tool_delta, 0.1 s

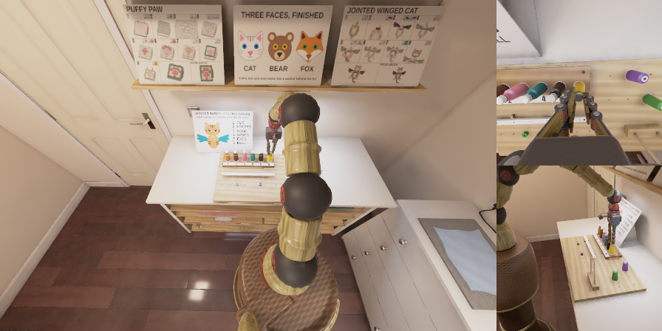R 148 804 732, 0 100 -1, 100 0 -1, 15. Base. Camera 1812, 0 80 60, 100 0 0

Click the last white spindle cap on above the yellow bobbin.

R499499507500500500485 B500500500
